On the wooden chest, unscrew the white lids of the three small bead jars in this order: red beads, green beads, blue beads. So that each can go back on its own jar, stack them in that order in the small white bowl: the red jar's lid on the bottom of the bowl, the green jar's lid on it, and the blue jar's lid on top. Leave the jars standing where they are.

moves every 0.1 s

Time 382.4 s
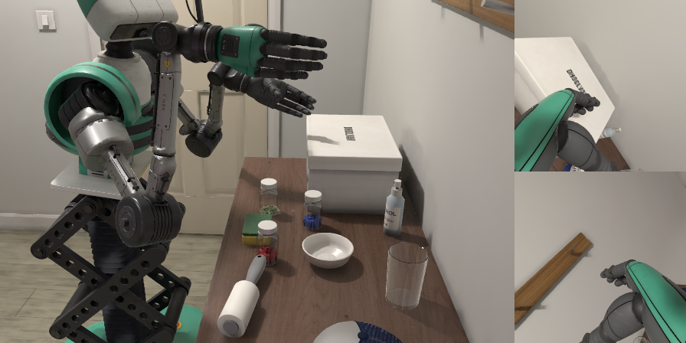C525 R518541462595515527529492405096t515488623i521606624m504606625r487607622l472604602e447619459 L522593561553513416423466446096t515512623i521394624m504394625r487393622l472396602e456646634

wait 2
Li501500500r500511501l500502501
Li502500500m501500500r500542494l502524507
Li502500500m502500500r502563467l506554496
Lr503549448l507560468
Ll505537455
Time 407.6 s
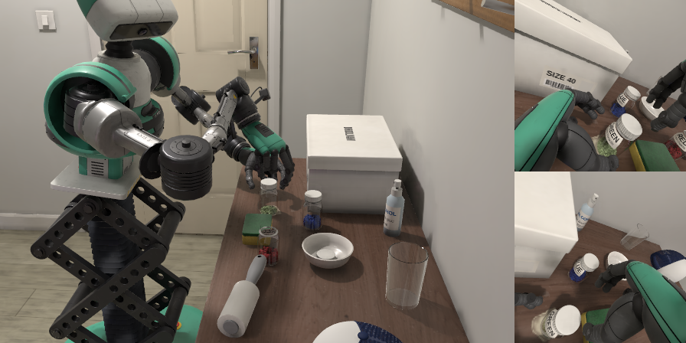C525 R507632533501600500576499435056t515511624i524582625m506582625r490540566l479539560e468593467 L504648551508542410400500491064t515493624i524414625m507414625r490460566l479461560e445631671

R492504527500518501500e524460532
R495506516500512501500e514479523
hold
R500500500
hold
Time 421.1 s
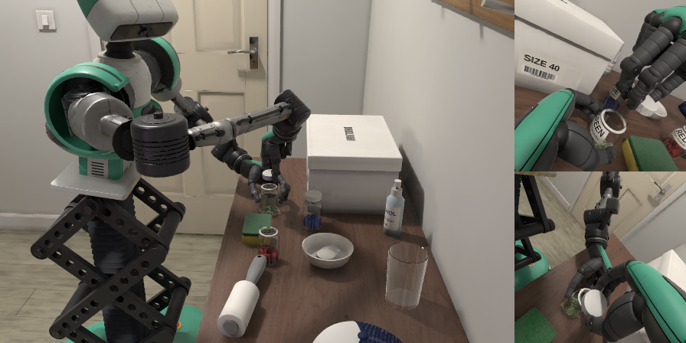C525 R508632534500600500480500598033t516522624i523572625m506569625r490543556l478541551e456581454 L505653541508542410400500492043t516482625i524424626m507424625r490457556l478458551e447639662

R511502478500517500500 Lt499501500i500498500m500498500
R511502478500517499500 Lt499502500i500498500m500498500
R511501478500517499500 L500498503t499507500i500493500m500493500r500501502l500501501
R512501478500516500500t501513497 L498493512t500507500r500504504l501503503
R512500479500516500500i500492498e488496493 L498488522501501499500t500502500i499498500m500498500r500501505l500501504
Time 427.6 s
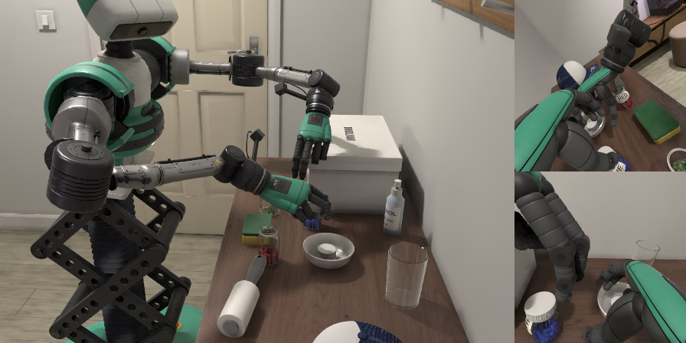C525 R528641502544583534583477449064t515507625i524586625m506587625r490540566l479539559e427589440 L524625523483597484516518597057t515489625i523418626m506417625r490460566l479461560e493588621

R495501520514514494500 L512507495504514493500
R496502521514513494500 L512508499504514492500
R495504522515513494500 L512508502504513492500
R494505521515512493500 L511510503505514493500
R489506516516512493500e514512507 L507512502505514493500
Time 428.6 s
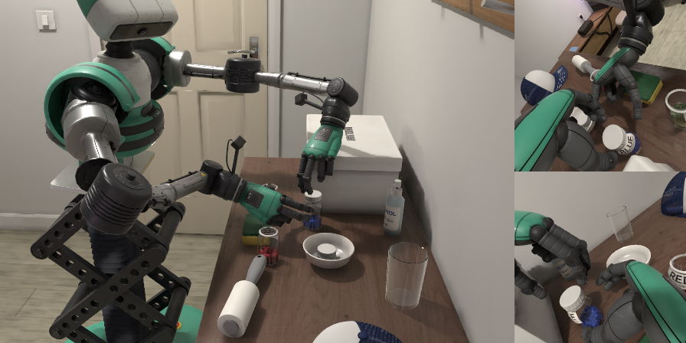C525 R522646517576547544550499414064t515507625i524586625m506587625r490540566l479539559e438602446 L532633523500600500554500584057t515489625i523418626m506417625r490460566l479461560e490586600

R500500500
hold
hold
R507504505 L500504500t500499500
R515509509t501509500i499495500m500495500r500500499 L500508500t500492499i500504499m500504499r500500499l500500499
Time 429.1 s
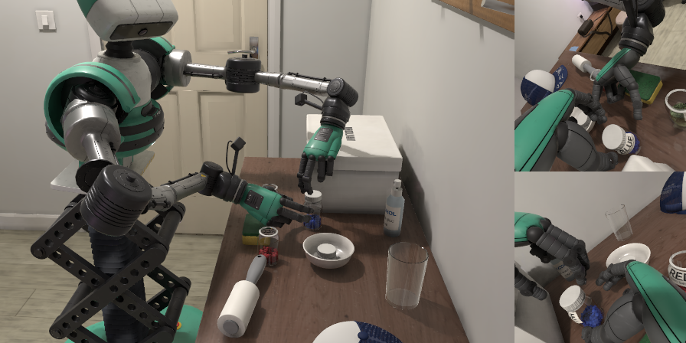C525 R522646517577547544550500413064t515507625i524586625m506587625r490540566l479539559e439603446 L532633523500600500554500584057t515489625i523418626m506417625r490460566l479461560e490587600

R519512512t500501500i500498500m500498500r500501500e515515512 L500513500t500499500i500502500m500502500r500500501l500501500
R518510510t500505500i500497500m500497500e511517512 L500515500t500496499i500503500m500503500r500500501l500501500
R513508508t501518497i499490499m500490498r500500498l500500498e506515509 L500514500t501483497i500509499m500509499r500500498l500500498
R508504505t500503500i500496500m500495500r500499500l500500501e503511506 L500509500t500497500i500503500m500504500r499500500l500499500
R503502502t501513498i499492499m500492499r500500499l501500500 L499504500t501490499i500506500m500506500r500500499l500499499
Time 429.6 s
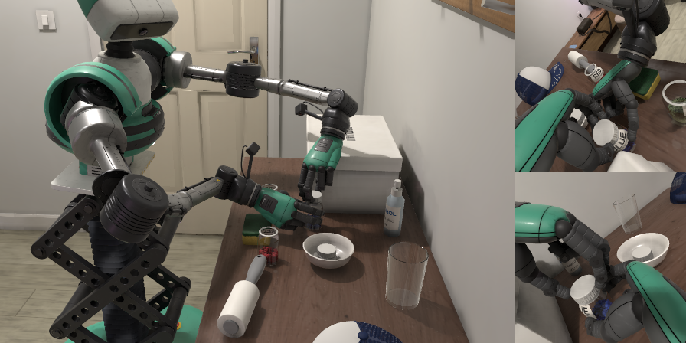C525 R530651522576547544550500413044t515520624i523578625m506579625r490540565l478539558e444610451 L532640523500600500554500584037t515478623i523426625m506426624r490460565l479461558e490590600

Rt499494501i500501501m500501501r500500501l501500501 L499502500t500506501i500498501m500498501r500500501l500500501
Rt499494500i500502500r500500501 Lt500505501
Rt500503500i500498500m500498500 Lt500503500i500502500m500499500
Rt502523495i499489498m500489497r500500498l500500498 Lt501488498i500507499m500506499r500500499l501500500
Rt503538489i499481497m499482495r500500497 Lt502473493i499513497m500513496r500500497l501499498
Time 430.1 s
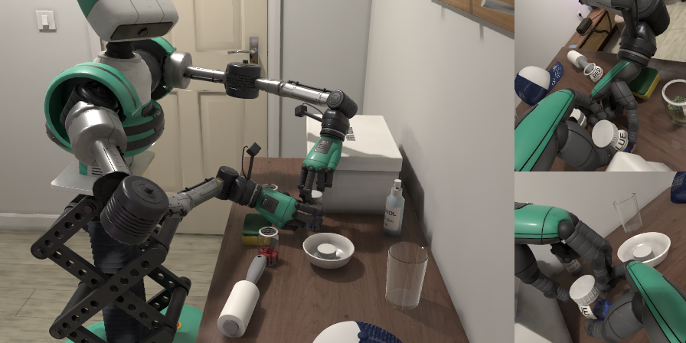C525 R531652522576547544550500414045t515518624i523577625m506578625r490540566l479539559e444610451 L532640523500600500554500584041t515482624i523427626m506425625r490460566l478461559e490590600

Rt504539486i499480496m499480494r500500497l500500497 Lt500501500i501500500m500503500r500500501l501500500
Rt503534489i499482496m499483495r500500497 Lt500491499i499507499m500504499r500500501l500500499
Rt503531490i498483496r500500497l501501498 Lt502479495i499512498m500509498r500499498l500500498
Rt503534489m500483495r500500497l501501498 Lt502476494i498512497m500509497r500500497
Rt504540485i498479495m500480494r500500497l500501498 L500500500t502473491i498514496m500511496r500500497l501500498
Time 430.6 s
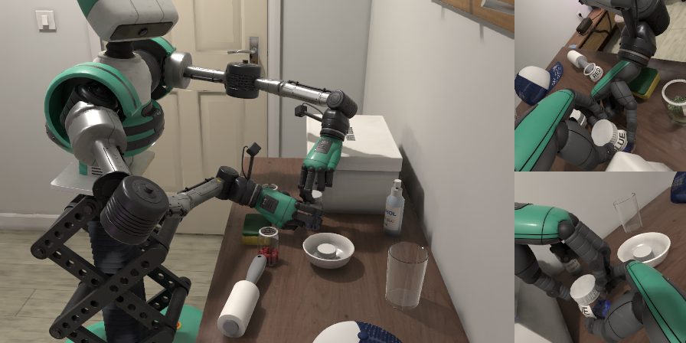C525 R531652522576547544550500413040t515520624i523575625m506576625r491540560l479540555e444610451 L532640523500600500554500584032t515476624i524430625m506428625r490459563l479460557e490590600

Rt504541483i498478494m500479493l500500498 L500501500i498515496m500512496r500500497l501499498
Rt504542483r500501498l500500498 Lt503471490i498517495m500514495l501499498
Rl500501498 L499501500r500500497l500500498
Ll500500498
Rr499501499l500501499 Lt503469489i498518495m500515495r500499497l500500498
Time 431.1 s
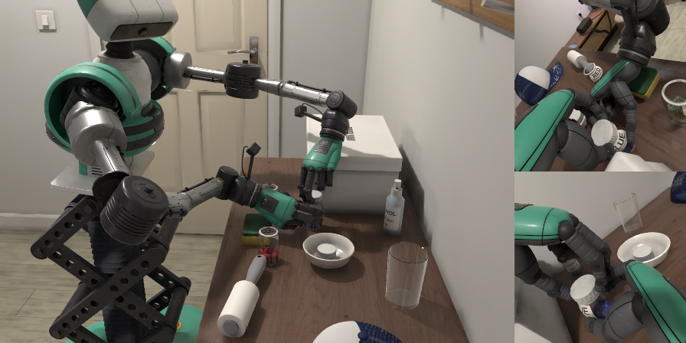C525 R531652522576547544550500413040t515521624i523575625m507577625r491541558l479541552e444610451 L532641523500600500554500584032t515476624i524430625m506429624r490460559l479460553e490590600

L500501500t504465486i497520494m500517494l500499498
Lt505461484i497522493m499519493
Rr500501499 Lt505459483i497523493m499520493r499499498l500499499
L500501500500495500500
R500500500 L500501500500484500500t505459482m500519493r500499499e507499525
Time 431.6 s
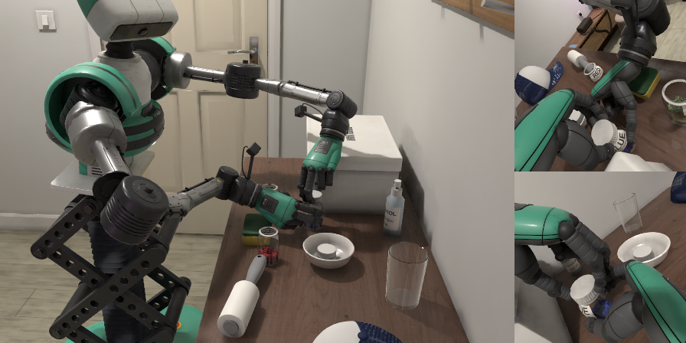C525 R531652522576547544550500413040t515521624i523575625m507577625r490542556l478541551e444610451 L532641523500600500553500585031t515476624i525431625m506430625r490458556l478459551e490590601

R500501500e497505501 L500501501500476500500
L500501501500472500500
L500500500499478500500t510460484i496519494m499519493
L500500500499488500500t513463485i495517494m499518493
Lt515465487i496515495m499517494
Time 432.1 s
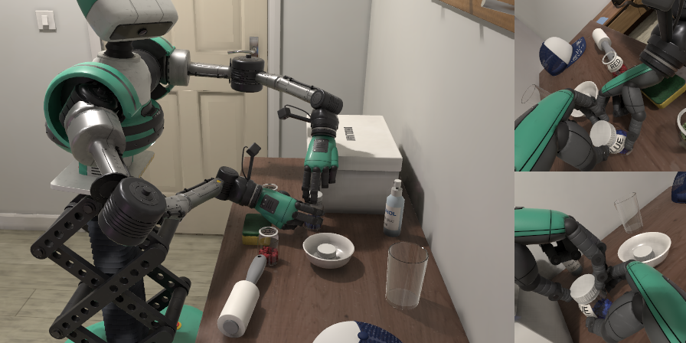C525 R531652522576547545551500414040t515521624i524576625m507577625r490542556l478541551e443611451 L531641523500600500521500598030t507476624i525433625m507429625r490458556l478458551e492589615

L501500500500498500500t516467488i496514495m499516494
Lt517468489i497514496
Lt517469490m498515495
Lt518469490i496514496
L502501499501494500500
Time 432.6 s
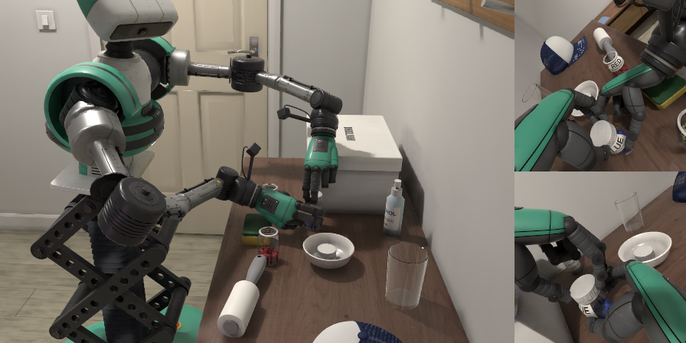C525 R531652522576547546551500414040t514522624i524576625m507577625r490542556l478541551e442611451 L531641523500600499520501598031t509476624i525432625m507428625r490458556l478458551e493589615

L502501499501490500500t518469489
Rt506540484i498476494m498477492r500501499 L501500500500487500500t518468488
L501500500500487500500t518466487i497516495m499516494
L502500500500490499500t513460482i497518493m499520492
Lt511458481i497519493m499522491
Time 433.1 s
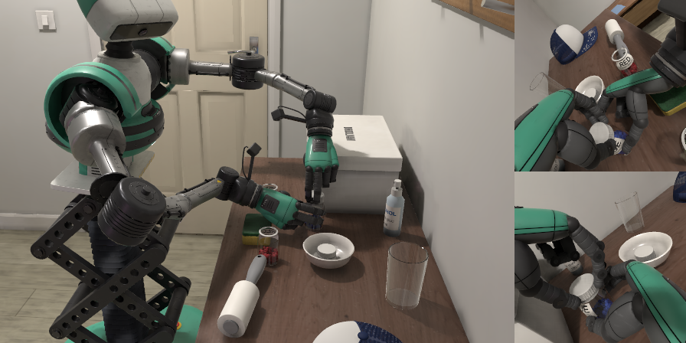C525 R531652522576547546552500414040t515522624i525577626m506578626r490543556l478541551e443611451 L531641523500600500506500600026t520473624i524435624m506429625r490458556l478458551e493588618

Lt502464484i497518494m499524491
Lt492489496i499510498m500514496r499499499l500499499
Rt504542483i497479494m500480494 Lt490497501i500508499m500508499
R500500500500500500500 L500500500500500500500t490502503i501505500m500505500
Lt491500502i500507499m500506499
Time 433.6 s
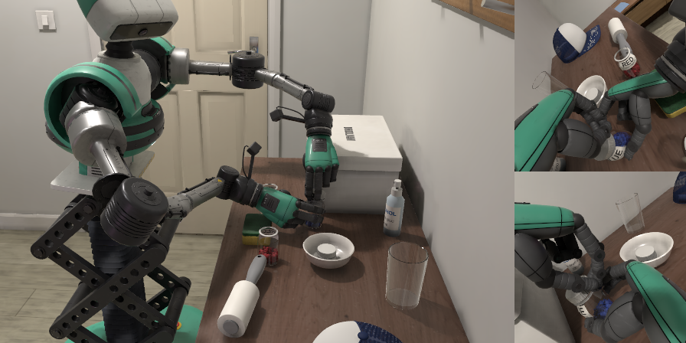C525 R531652523576547545551499414040t516520624i525575626m507576624r490543556l478541551e443611452 L531640522500600499503500600000t526450617i523443624m506441623r490457555l478457550e493588618

Lt491498500i499508498m500507498
Li499509497m500507498
Lt492496499
R499500499
R500500500500500500500 L500500500i499509497m500506498l500501501
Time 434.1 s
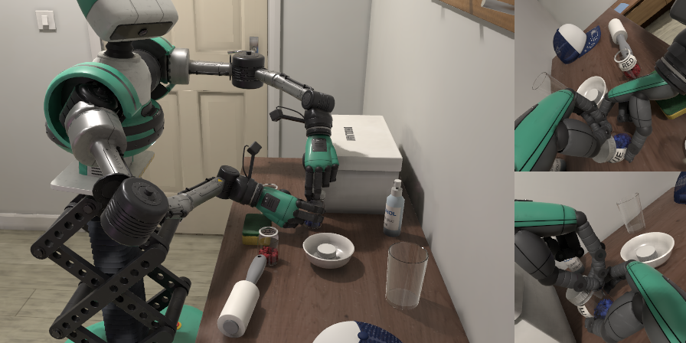C525 R531652523576547545551499414040t516520624i524575626m507576624r490543556l478541551e443611452 L531640522500600499504501600000t526451619i523443625m506444623r489457555l478457550e493588618

Lt492496498m500506498
hold
Lm499505498
R500500500500500500500 L500500500t493496498i499508498
Lt493497498
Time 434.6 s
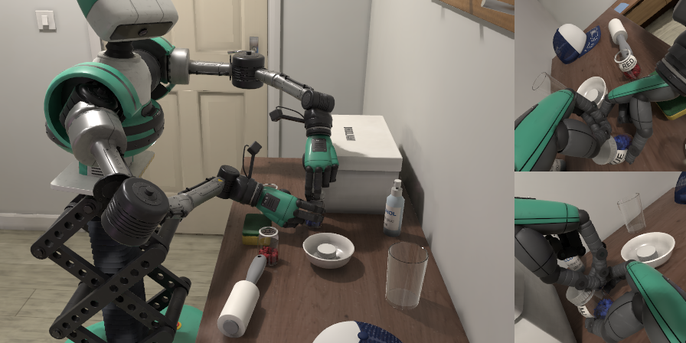C525 R531652524576547545552499414040t515520624i524574626m507576624r490543556l478541551e444612452 L531640521500600499503501600000t525451619i523444625m505446623r489457555l477458551e493588618

Lt493497497
hold
Li499506497
Rt502523495i498489498m499490498 Lt494499499i499504498m500502499r500500501
Rt500499500i500499500m500499500 Lt493510503i500495501m501495501r501503503l501500502
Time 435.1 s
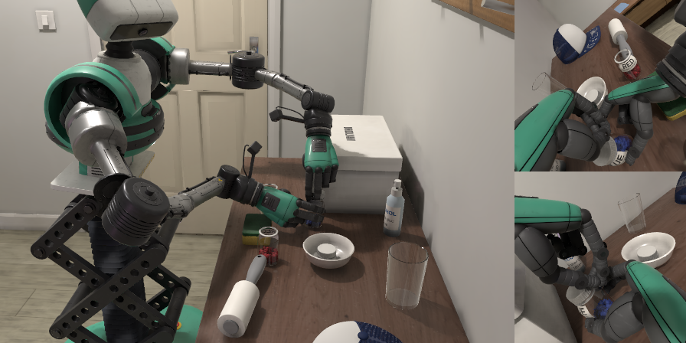C525 R531652524576547545552499414040t515520624i524575626m507576624r490543556l478541551e444612452 L531640521500600500503500600000t523452618i523444625m505447623r489457556l477458551e493588618

Ri500501500m500501500 Lt492523504i501486502m501487502r501503506l502503505
Rt500500499i500502500m500502500 Lt493527505i501483502m501484503r500502509l501502507
Rt500500499i500503500m500503500 Lt495523504i501489501
Rt500498500i500503500m500503500 Lt498511502i500496499l500500503
Rt499494500i500504500m500504500r500499504l500499502 Lt500501501i500500499m500499500
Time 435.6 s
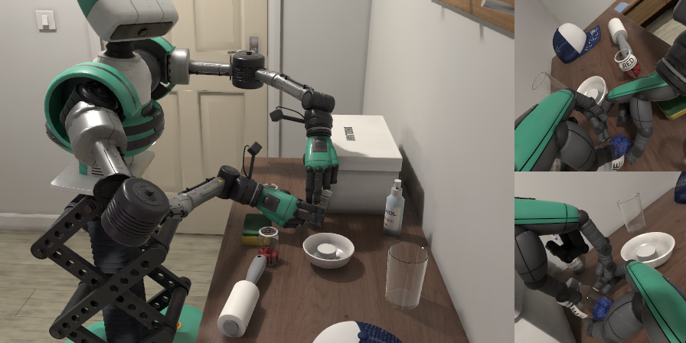C525 R531652524576547545552499414047t516517624i524578626m507579625r490543556l478541551e444612452 L531640521500600500503500600036t514481623i524428627m506431626r490460565l478461559e493588618

Rt499496500i500501499l500498505 Lt501497500i500501499r500500501l500500501
Rt499494500i499504500m499506501r500498507l500499504 Lt500502501i500496500m500495500
Rt500496500m499504501 Lt500508501i500490500m500489500
Rt500498500m499501500r500501503l500500502
Rr500500502 Lt500505500
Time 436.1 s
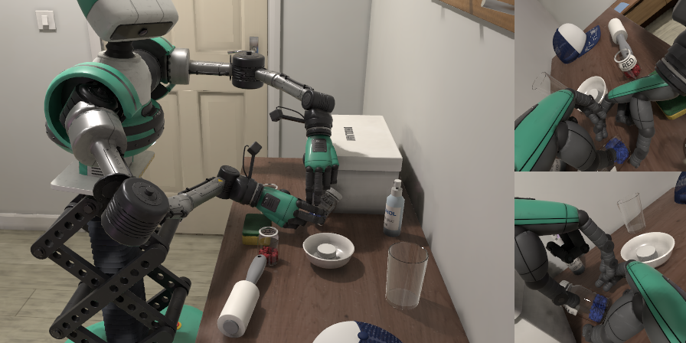C525 R531652523576547545552499414059t515510624i523583626m506585625r490541563l478540556e444611452 L531640521500600500503500600049t515486624i524422626m506421626r490460566l478461559e493588618

Rr500500502 Li500496499
Rr500499502l501500502 Lt501500500
Ri501500499 Lt500499500i500496499
hold
Rl500499501 L501493501t500502500i501493500m500498500
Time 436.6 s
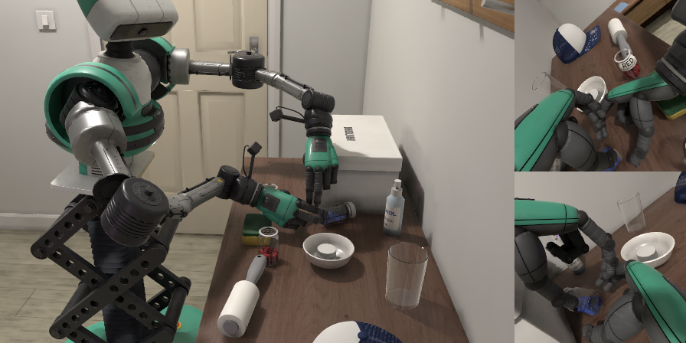C525 R531652523576547545552499414059t515510624i524584625m506584625r490540566l479540559e443611452 L531640521500600500504500600051t515487624i523421625m506420626r490460566l478461559e493588618

L502481504i501493500
L503478506500508500500i501493500
L502487504501522500500i500500501
L501497501501534500500i500503501
L500501499501539500500
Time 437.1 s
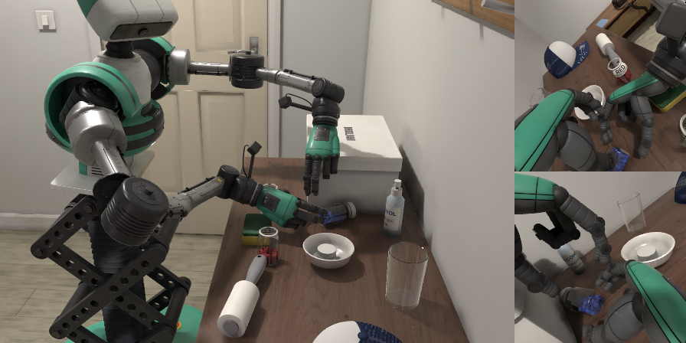C525 R531652524576547545552499414059t515510624i524584625m506584625r490540566l479539560e444612452 L532634523500600500529500596057t515489624i524416626m506418626r490460566l478461559e492587612

L500501499500532500500
L498500500500517500500
hold
hold
hold
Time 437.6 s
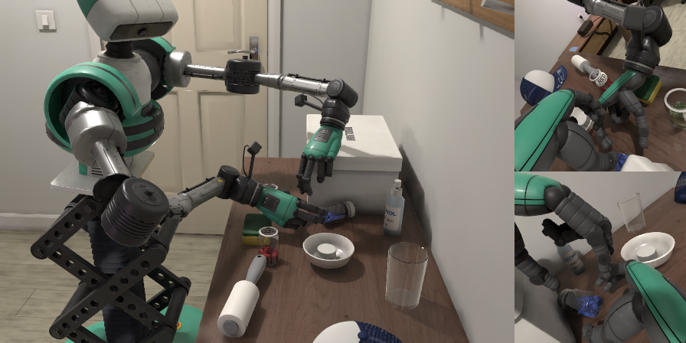C525 R531652524576547545552499414059t515510624i524584625m506584625r490540566l479539560e444612452 L532634523500600500555500584056t515489624i524417626m506418626r490460566l478461559e490587600

hold
L500500499
hold
Rt500499500i499501500m500501500 L500496500500499501500
R498500497501501500500 L500483500498495502500
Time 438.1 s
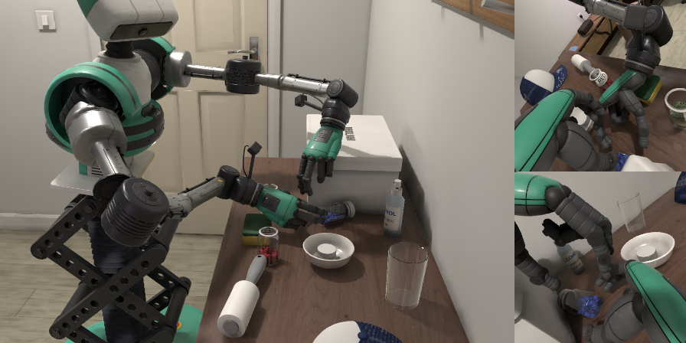C525 R531652524576547545552499414059t515510624i524584625m506584625r490540566l479539560e444612452 L532634523500600500554500584056t515489624i524417626m506418626r490460566l478461559e490587600

R498501495500502502500e496504499 L499469500497491504500e504487515
R501499496497503508500e500504502 L499460501496487505500
R504497500494503513500 L498457501497486506500
R507495502493503516500 L499456501496486507500
R507496502492503517500 L500457502497487507500
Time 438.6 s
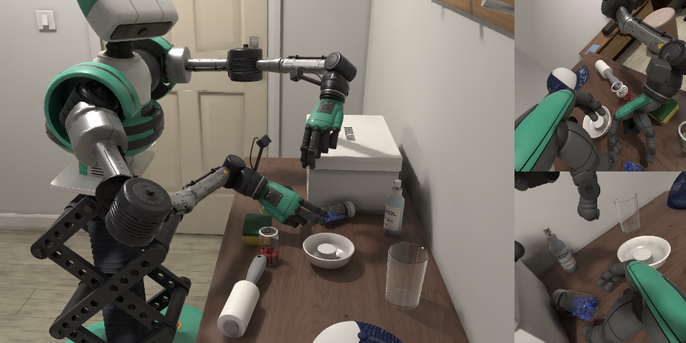C525 R532652522570560539548502412060t515509624i523585625m506585625r490540566l479539560e446612453 L531615523492599494536509593056t515489624i524417626m506418626r490460566l478461559e492580608

R507495502493503517500 L501458503497487508500
R507495502493503517500 L501459504497487509500
R508495503494503517500 L500460505497487509500
R510494504494503517500 L499462506498488509500e500484509
R512494505496504517500e526490520 L498466508499489509500e499485511
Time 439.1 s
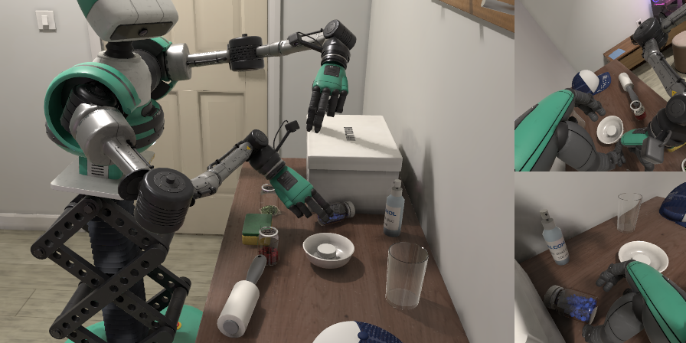C525 R535650523550582528542505409060t515509624i523585625m506585625r490540566l479539560e456610460 L531595524480597486512516598056t515489624i524417626m506418626r490460566l478461559e492574613

R512494505497504515500e524487519 L497473508499491508500e499489511
R507496503499503509500e515490512 L498484505
R502498501
L499500500
R500499500500500500500
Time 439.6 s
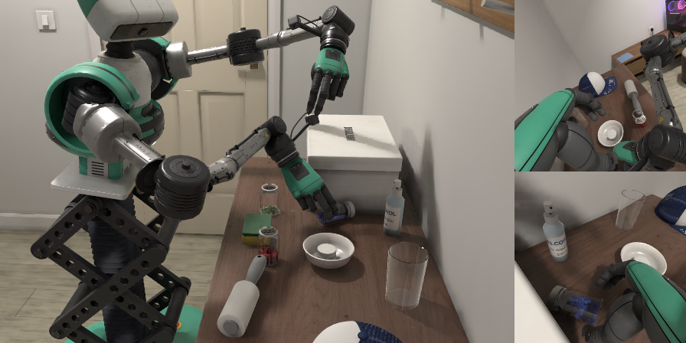C525 R538649524539589524537509408060t515509624i523585625m506585625r490540566l479539560e463606465 L530588526474595483503518598056t515489624i524417626m506418626r490460566l478461559e492571616

hold
Rt500501500i500498500m500499500
R503506502t500504500
R507515504500498500500t500501500
R508519505m500499500
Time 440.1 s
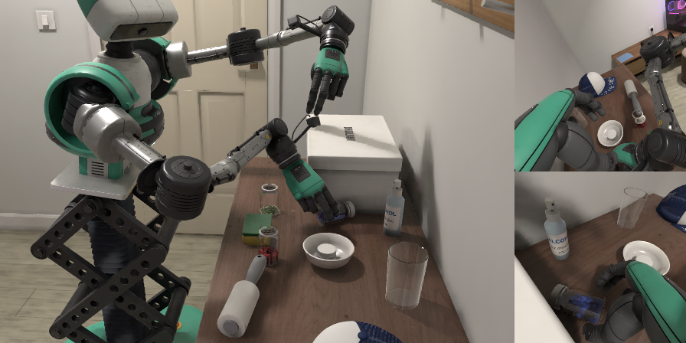C525 R539652525539589524538509408057t515511624i523583625m506584625r490540566l479539560e463607466 L530588527474595484503518598056t515489624i524417626m506418626r490460566l478461559e492571616

R506516504500498500500
R503509503
R501503501
hold
R500500500t500502500i500498500
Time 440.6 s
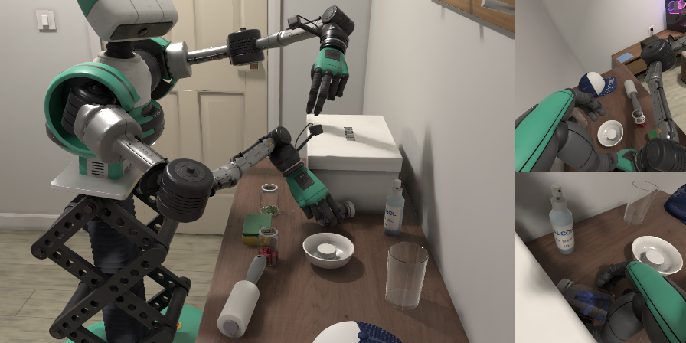C525 R541656526538589525540509409057t515511624i523583625m506583625r490540566l479539560e464609468 L530588526474595484503518598056t515489624i524417626m506418626r490460566l478461559e492571616

Rt500507500i500493500m500494500
Rt500511500i500489500m500488500
Rt500503500i500499500m500499500
Rt501513498i500495500m500496499r500500499l500500499
Rt502529493i499487498m500490497r500500497l501500497
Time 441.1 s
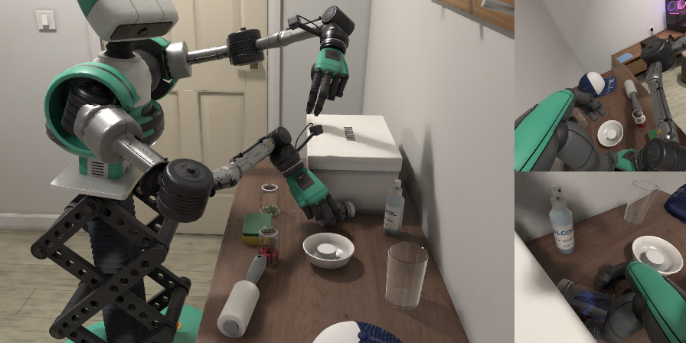C525 R541656526538589525540509409044t515518624i523577625m506578625r490540566l478539559e464609468 L530588526474595484503518598056t515489624i524417626m506418626r490460566l478461559e492571616

Rt504540486i498478495m499481494
Rr500500497l501501497
Rt504539485i498475494m500479493r500500497l501501497
Rt504539485i498476495
Rt504538486i498477495m500480494r500500497l500500498
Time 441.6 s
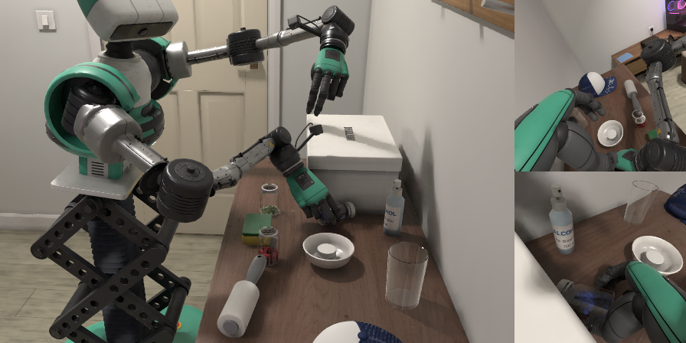C525 R541656526538589525540509409039t515521624i524576625m507576625r491540561l479540555e464609468 L530588526474595484503518598056t515489624i524417626m506418626r490460566l478461559e492571616

Rt504535488i498479495m499482495l500500498
Rt503529491i498482496m499485496r499501497l500500498
Rt502525494i498485497m499487497l500501498
Rt502522494i498486497m499488497
Rt502520496i499487498m500489498r500501499l500501499
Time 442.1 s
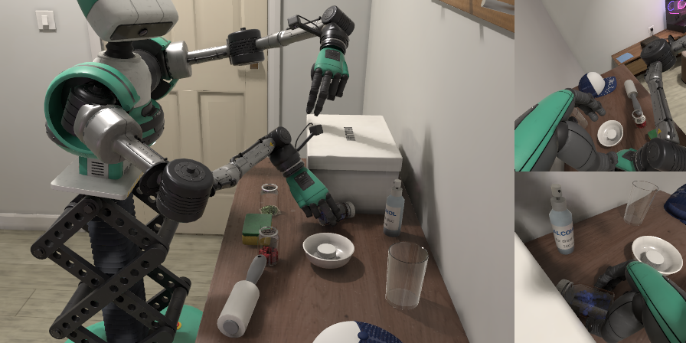C525 R541656526538589525540509409040t515520624i524575625m506575625r490541557l479541552e464609468 L530588526474595484503518598056t515489624i524417626m506418626r490460566l478461559e492571616

Rt502518496i499488498m500490498l500501499
Rr500501499
Rt502520496r500501499
Rt502521495r500501499
Rt502523495i498487498m500489497
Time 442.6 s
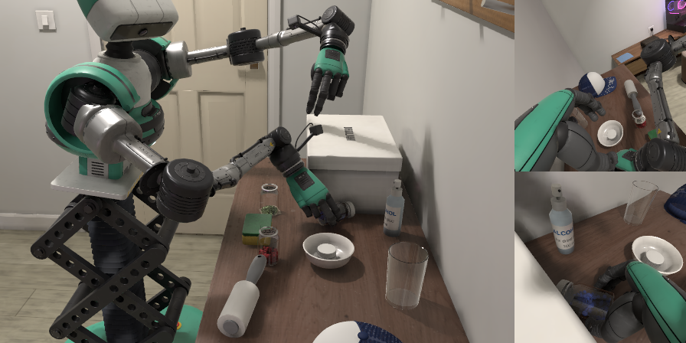C525 R541656526538589525540509409041t515519624i524575626m506575626r490542556l478542551e464609468 L530588526474595484503518598056t515489624i524417626m506418626r490460566l478461559e492571616

Rt502524495
R499498499500500499500t502525494
R497493496502500497500t502524494
R495488492504499493500
R493485490506498489500t502523495
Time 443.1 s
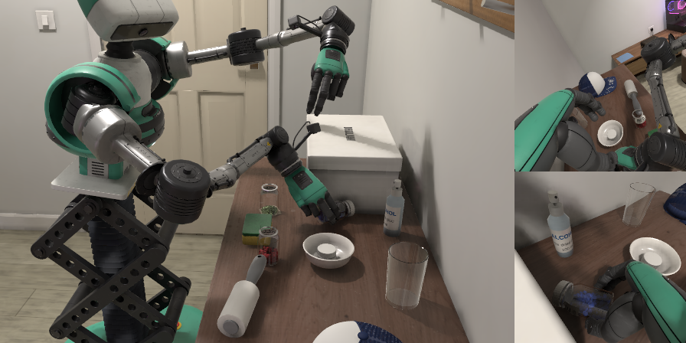C525 R541654525542586528540509409040t515519624i524575626m507575626r490543556l478542551e461609465 L530588527474595483503518598056t515489624i524417626m506418626r490460566l478461559e492571616

R491486490508498485500
R489487492509498483500t502522495m499490497e474497475
R487488494509497483500i499488498
R486489496509497483500t502521495
R486490496509497484500
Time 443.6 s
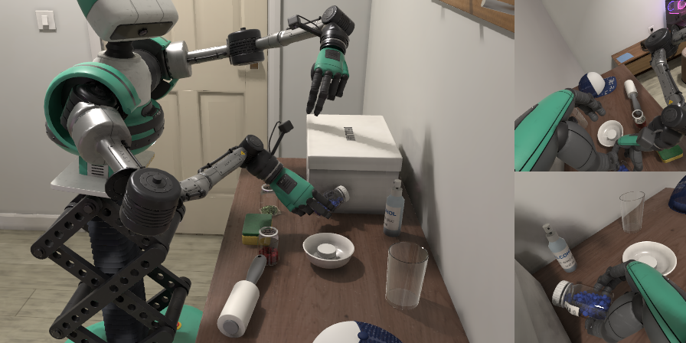C525 R536647522562567541547510412040t515519625i524575626m506575625r490543556l478542551e449608453 L530588526474595483503518598056t515489624i524417626m506418626r490460566l478461559e492571616

R486489496510498483500
R486489496510498483500 L500502500
R486490496509497483500 L503511500499499502500
R487490497509497484500e473506490 L505520500498498504500
R488492498508498485500e473512493 L507525501498498504500
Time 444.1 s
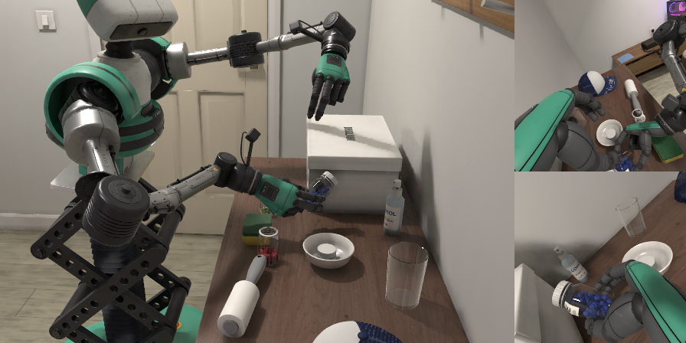C525 R530640520575540552554509416040t515519624i524575626m506575625r490543556l478542551e435609447 L531592526472594482501519598056t515489624i524417626m506418626r490460566l478461559e492574616

R490492499508498487500e471521499 L507525501498499504500
R491492499507498487500e466529503 L507524501498499504500
R491492498507498487500e459537509 L506525500498499504500
R490492497507498487500e455541516 L506525500498498504500
R493490497508498486500t501522495e452546526 L504524499498498504500
